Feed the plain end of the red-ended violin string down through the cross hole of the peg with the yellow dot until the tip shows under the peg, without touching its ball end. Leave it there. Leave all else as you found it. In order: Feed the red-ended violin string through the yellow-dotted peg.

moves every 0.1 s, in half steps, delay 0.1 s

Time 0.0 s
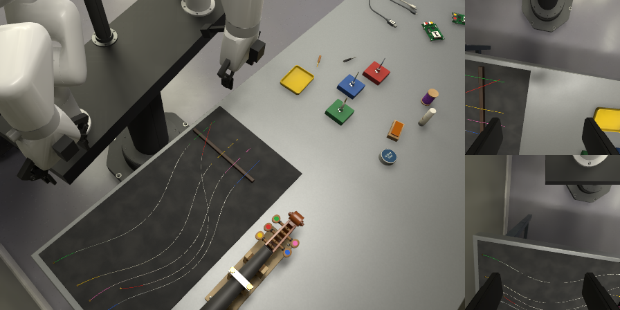C562 R421685336500600500554500584089e390621438 L511691406500600500554500584089e487617510

hold
R504500502500498500500 L503498495498502499500
R509502504501494498495 L508494488497504496500
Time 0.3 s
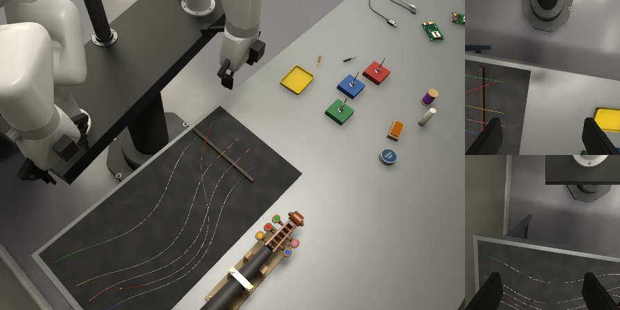C562 R421685336500600500554500584089e390621438 L511691406500600500555500584089e487617510

R520504509502486496500 L519488474494506493500
R531508514503478495491 L530480459491510491500
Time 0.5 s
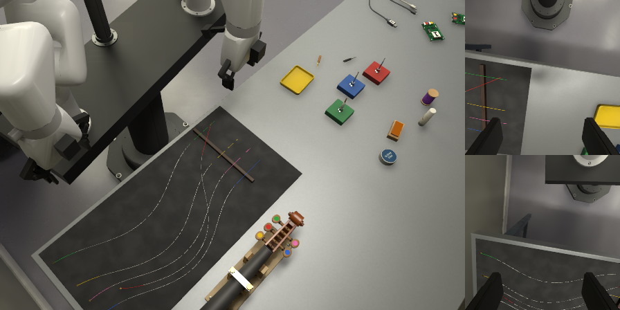C562 R422685336500600500552500586085e390621438 L512690404501600499556500583089e487617509

R543510518503470495500 L540472442486514487500
R549510523503464495495 L550466431483518483500
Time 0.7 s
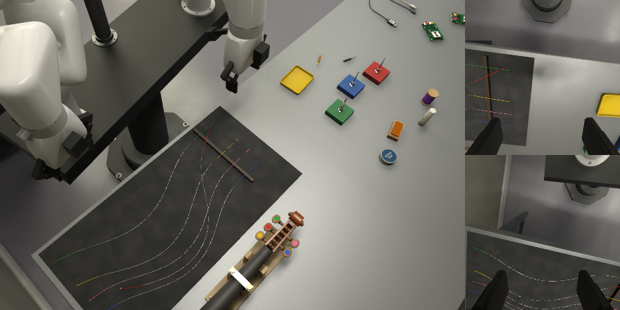C562 R425686338502600501544498590079e389621438 L515688399504600495559501581089e488618507

R554510525503462493500 L553464423482520483500
R556512526504462491496 L557462421482522483500
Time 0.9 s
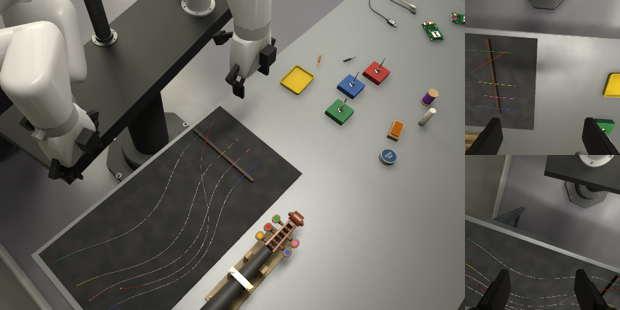C562 R432687341504600503529496596074e386620437 L521683390511599487566503575089e490621502

R555512524504462491500 L559462421481520480500
R555512524504462491495 L558460419481520480500
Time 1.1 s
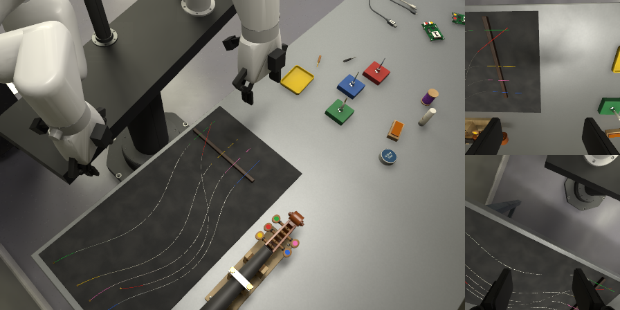C562 R437688343507600505516494599070e385619435 L527680382516597480572503570089e492624498

R556510526502460490500 L558460419481520480500
R554512525503460493495 L557462421480520482500
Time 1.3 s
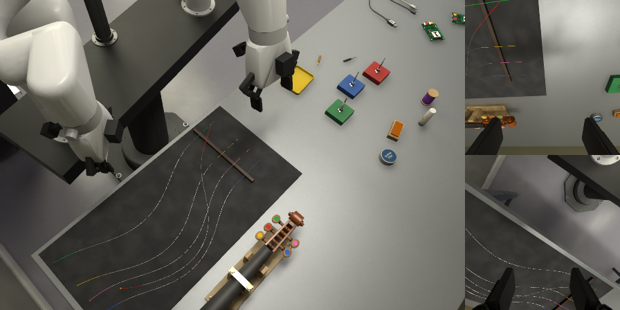C562 R442689345508599507505492600065e384619434 L531676376519595474575502566089e492626496

R554510525503460493500 L552466427482520483500
R555512524504462491496 L546468435483518483500
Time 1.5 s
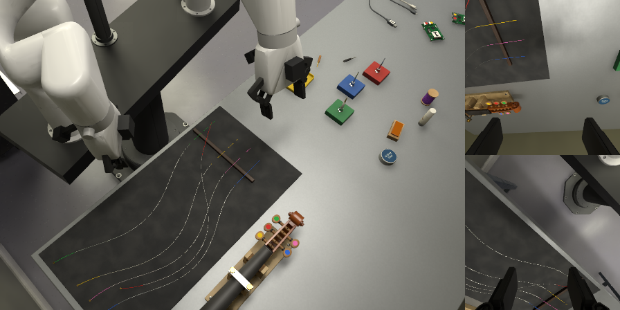C562 R447690348509599509491492599060e383618431 L537673368523592467580502560089e495630492

R554512525502462490500 L534476450488514488500
R554512525502462490495 L522484468491508491500
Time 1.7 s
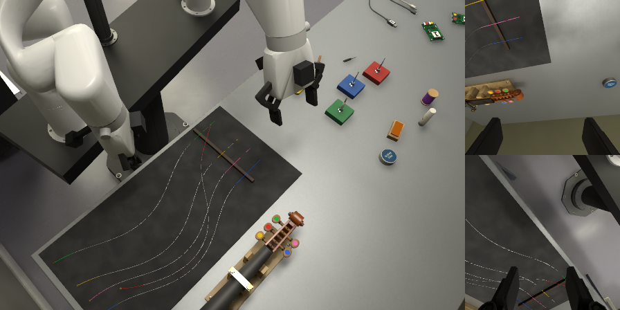C562 R453692350511599512477491597056e383616428 L541670362525589461584500555089e497634488

R554510525504462491500 L511490481
R554510525504462491495
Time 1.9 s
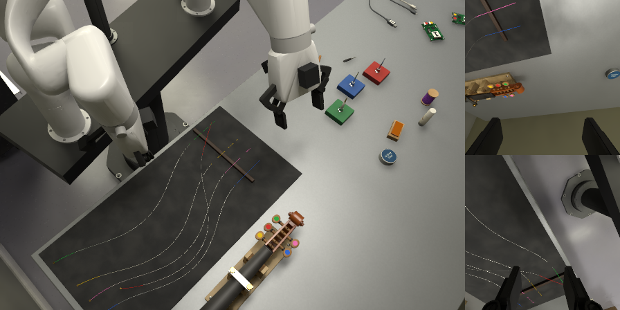C562 R458693353512598515464491593051e383615425 L543668359526587458585500553089e498637486

R555510524503462493500
R554512527503462493496
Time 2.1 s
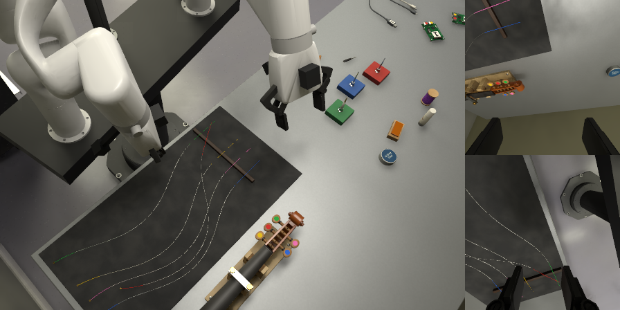C562 R464694355513598518452491587046e383614421 L543668359527587458585500553089e498638485

R556512526504460491500
R554512525504460491495
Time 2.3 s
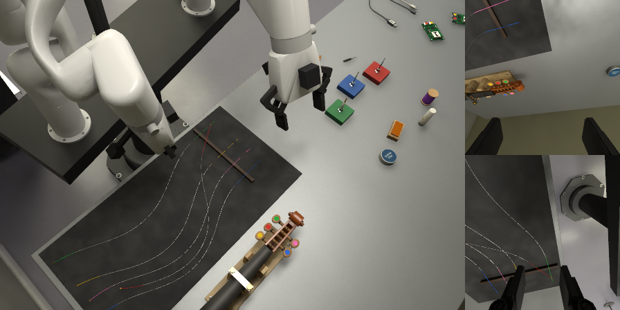C562 R469695358512597521440491580042e385613417 L543668359527587458585500553089e498638485

R555510524502462490500
R553512525504462491495
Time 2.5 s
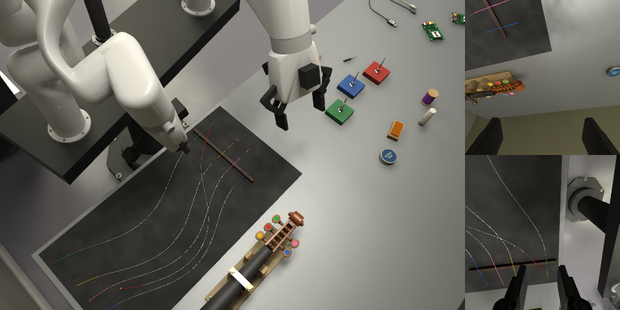C562 R476696361512596524427492568037e388611411 L543668359527587458585500553089e498638485

R552512526504462491500
R553514523503462493497
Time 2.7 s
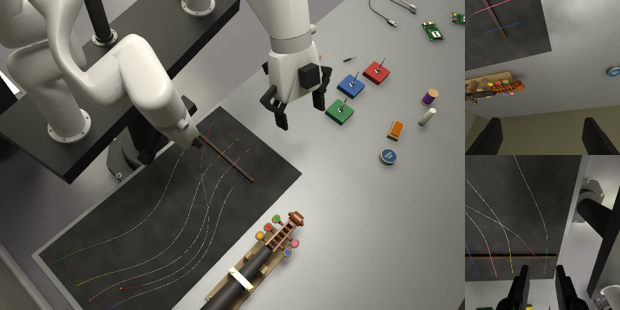C562 R480697363512596527420493560032e389611409 L543668359527587458585500553089e498638485

R547518522502462492500
R538526518503462493500
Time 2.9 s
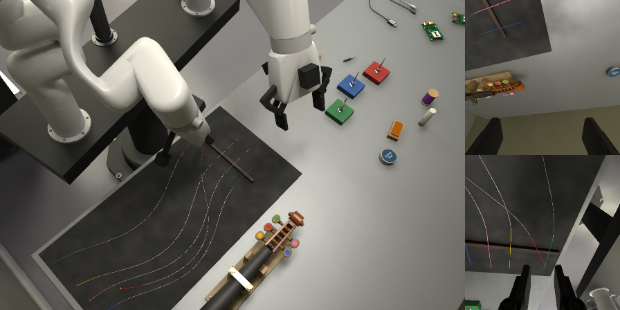C562 R487699365510595529411495545029e394611402 L543668359527587458585500553089e498638485

R523534513504464491500
R515538507503468493500
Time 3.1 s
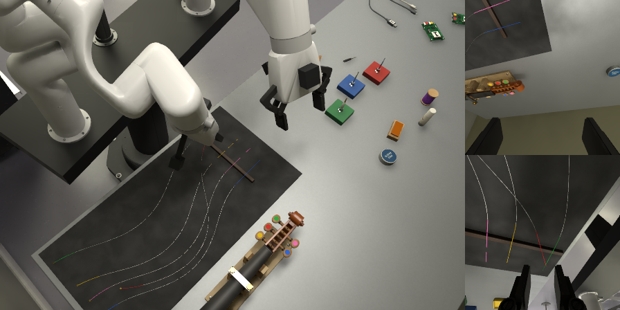C562 R490702367509594532406497533029e396611398 L543668359527587458585500553089e498638485

R504536502503476495500
R502526501502482496497
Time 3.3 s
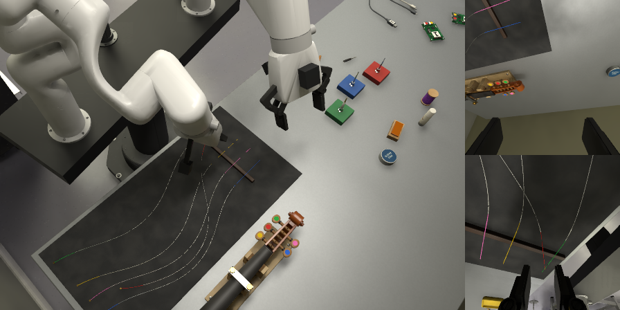C562 R490706367507594534403498526029e397611396 L543668359527587458585500553089e498638485

R499512502
hold
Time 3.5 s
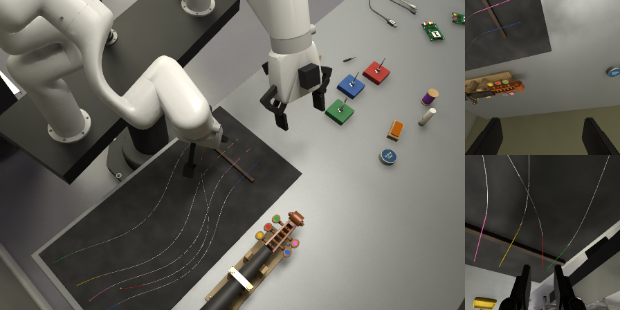C562 R490708367507594534402499520026e399612394 L543668359527587458585500553089e498638485

hold
hold
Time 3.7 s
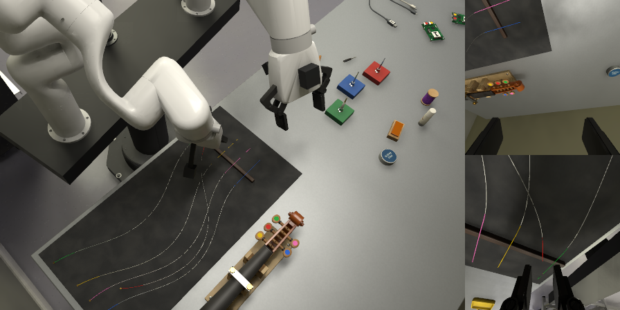C562 R490708367507594534402500520026e399612394 L543668359527587458585500553089e498638485

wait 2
R500508500500500500489
R500520500
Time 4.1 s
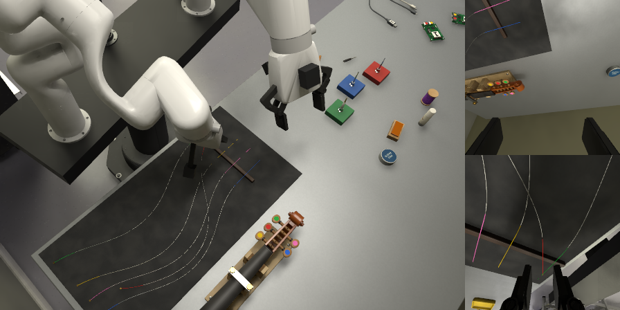C562 R490708367507594534402500520026e399612394 L543668359527587458585500553089e498638485

R498536499
R498542499
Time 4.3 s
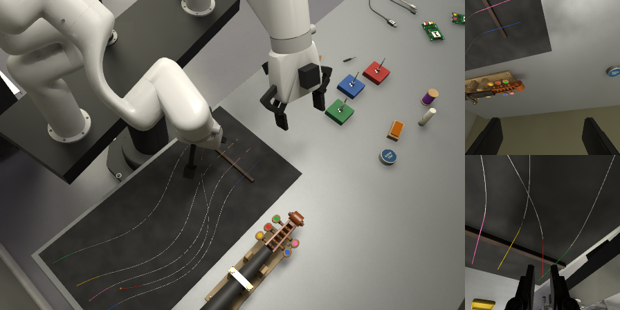C562 R490711367507594534402499520015e400612393 L543668359527587458585500553089e498638485

R500540500
R500534500
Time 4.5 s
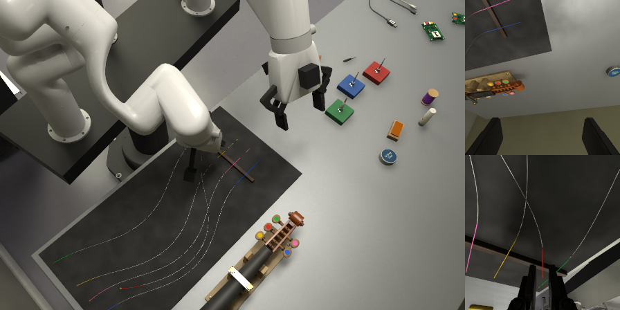C562 R490714367506594535402499520015e400612392 L543668359527587458585500553089e498638485

R500522500
R498514499
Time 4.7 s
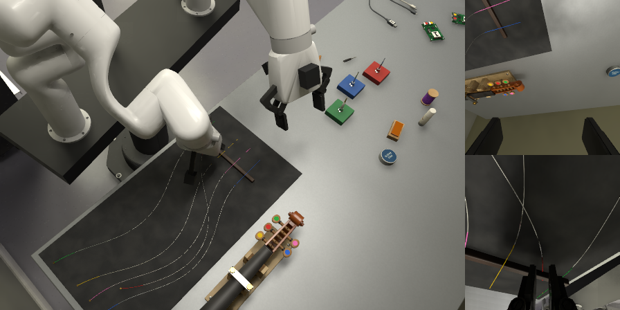C562 R490717367507594535402499520015e402613391 L543668359527587458585500553089e498638485

hold
hold
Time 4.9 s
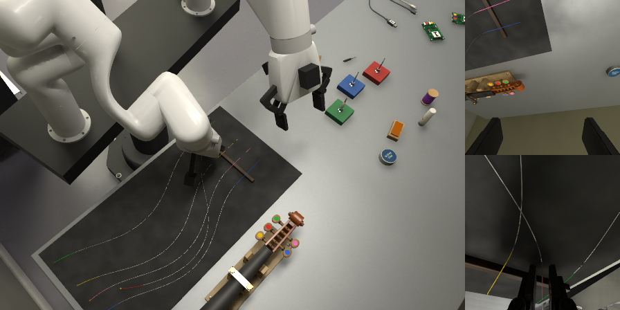C562 R490719367507594534402499520015e402613390 L543668359527587458585500553089e498638485

hold
R500500500500500500485
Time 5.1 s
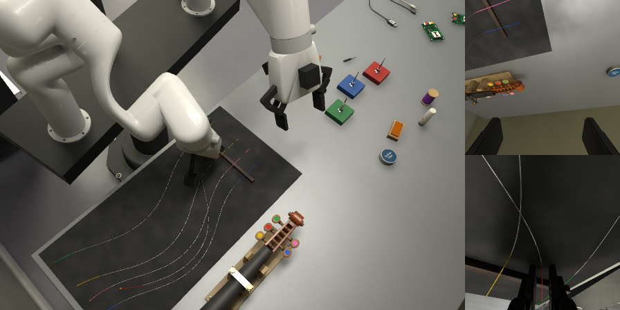C562 R490719367507594534402499520015e402613390 L543668359527587458585500553089e498638485

hold
hold
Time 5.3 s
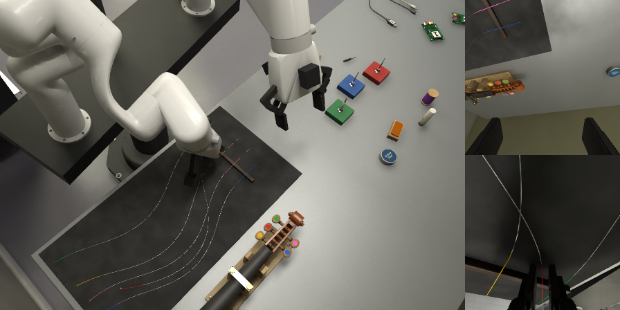C562 R490719367507594534402499520011e402613390 L543668359527587458585500553089e498638485

hold
hold
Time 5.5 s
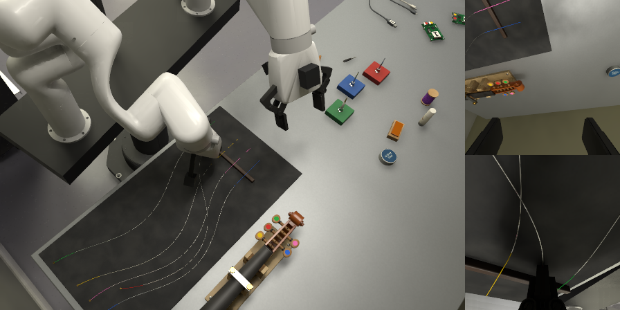C562 R490719367507594534402499520000e402613390 L543668359527587458585500553089e498638485

hold
R504500497
R505498494
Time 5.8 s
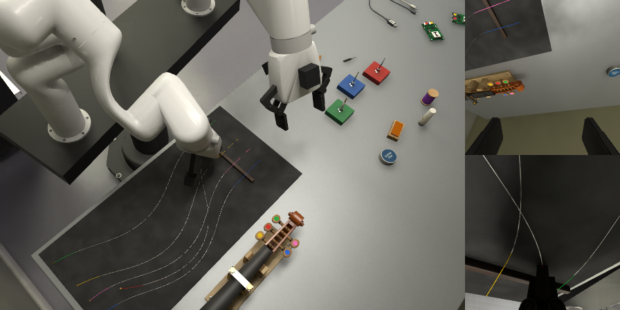C562 R490719367507594534402499520000e402613390 L543668359527587458585500553089e498638485

R508498488
R508494482499498497500
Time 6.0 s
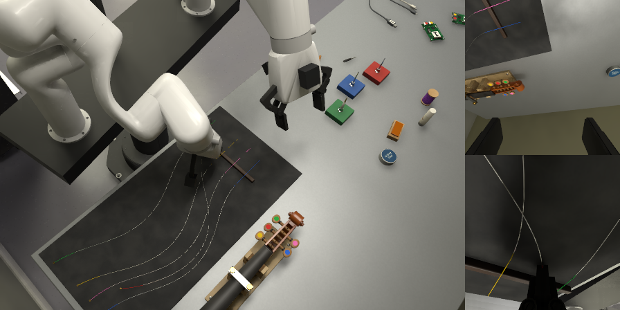C562 R491719366507594534402499520000e403613389 L543668359527587458585500553089e498638485

R511484476495496496500
R512468475489494495500
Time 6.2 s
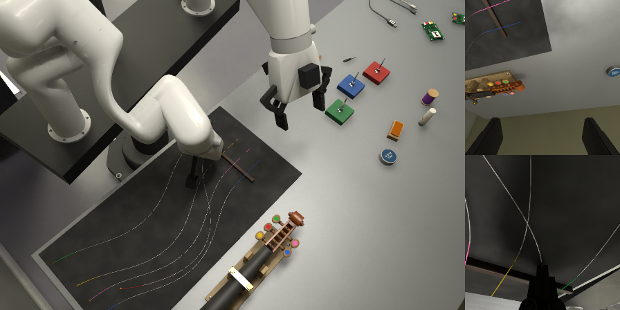C562 R491719365507594534402500520000e403613389 L543668359527587458585500553089e498638485

R511446476482490492500
R508428477475486488500
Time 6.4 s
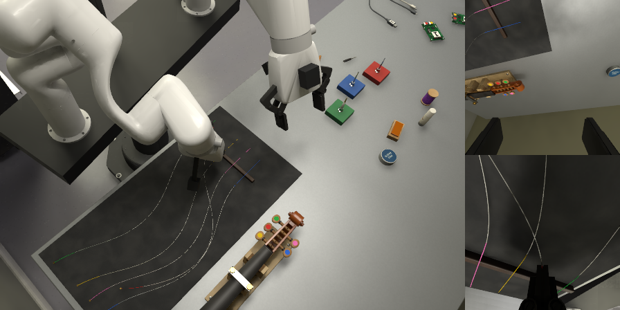C562 R492716362508595532402502518000e402613389 L543668359527587458585500553089e498638485

R506418478471482486500
R506418478469480486500
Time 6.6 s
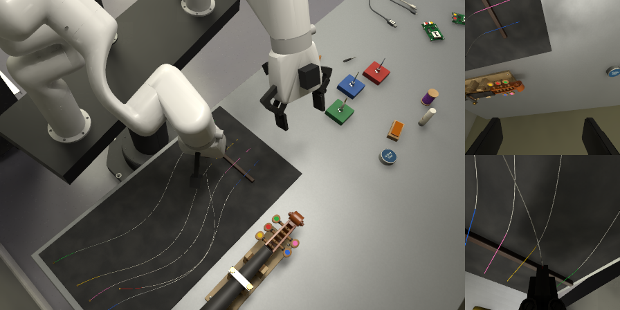C562 R493709360511596524401508513000e399612393 L543668359527587458585500553089e498638485

R506428474467482485500
R506440472467482485500 L500500500
